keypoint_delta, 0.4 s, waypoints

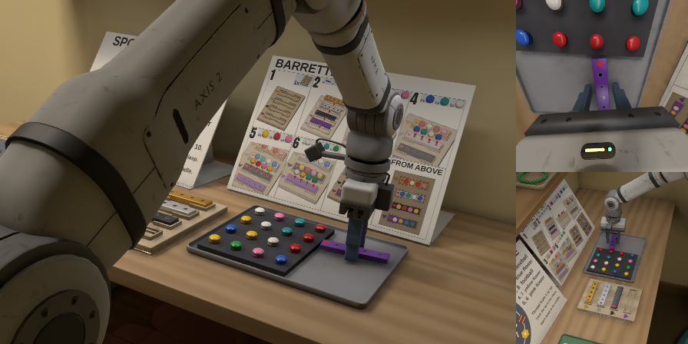R 187 400 869, 0 100 0, 36 0 93, 38. Camera 419, 2 31 95, 100 -8 0

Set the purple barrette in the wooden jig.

R500500500514500535486500465
